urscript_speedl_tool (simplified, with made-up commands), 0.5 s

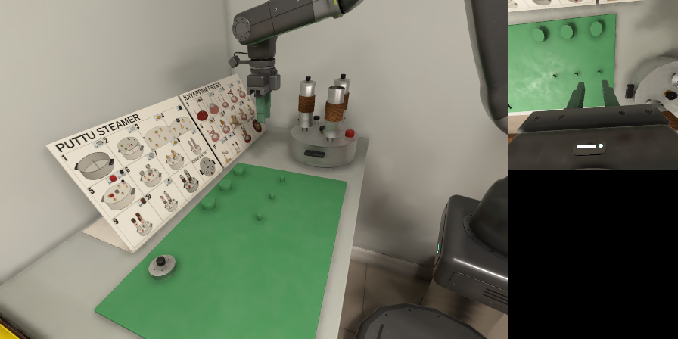R 18 233 704, 1 100 0, 40 0 92, 32. Base. Camera 468, -2 50 86, 100 4 0

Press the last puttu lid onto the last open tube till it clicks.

speedl(in_tool([0.046, -0.217, 0.080, 0.00, 0.00, 0.00]), a=5)
rq_move(180)
set_base([0.000, 0.000, 0.000])
